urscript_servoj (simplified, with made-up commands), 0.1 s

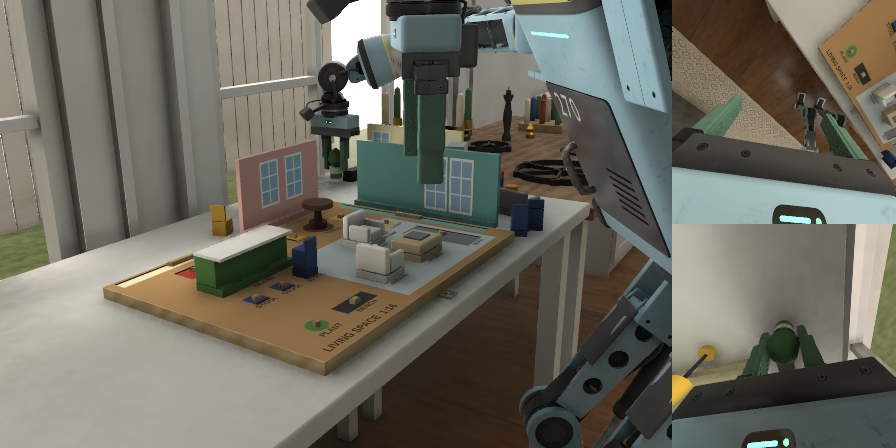R joints 114 74 -106 72 -85 72 -58, 470 -613 47, 0 0 -100, 81 -58 0, 36. L joints 8 113 29 122 113 -86 40, 385 376 269, 0 1 -100, 0 -100 -1, 110. Torso joints 410. Base. Camera 458 977 393, 1 -95 -30, -100 0 -3
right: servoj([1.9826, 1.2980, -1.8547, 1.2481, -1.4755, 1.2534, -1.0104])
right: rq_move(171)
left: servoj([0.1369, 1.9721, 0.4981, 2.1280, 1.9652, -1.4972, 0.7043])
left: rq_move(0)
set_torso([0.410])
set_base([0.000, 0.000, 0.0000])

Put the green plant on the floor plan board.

right: servoj([2.0605, 1.3293, -1.8082, 1.2861, -1.5038, 1.3743, -0.9971])
right: rq_move(191)
set_base([0.000, 0.000, -0.0002])
